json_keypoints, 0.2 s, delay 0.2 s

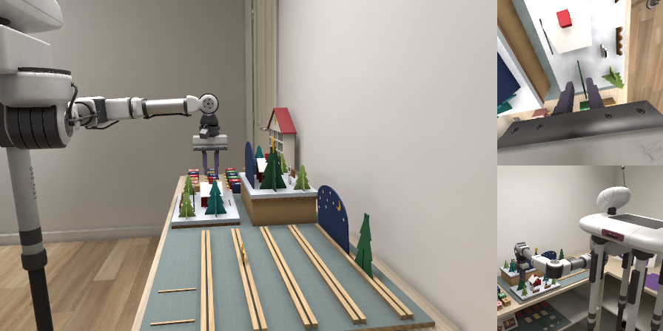R 599 363 115, 0 0 -100, -100 1 0, 24. Base. Camera 571 -772 334, 13 98 -17, 99 -14 -1
{"arm": {"points": [599.0, 363.8, 235.1, 620.6, 363.3, 115.1, 576.9, 363.6, 115.1]}, "base": [0.0, 0.0, 0.000]}

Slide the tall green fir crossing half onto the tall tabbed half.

{"arm": {"points": [606.8, 277.8, 262.9, 632.3, 277.4, 142.8, 580.6, 277.8, 142.9]}}
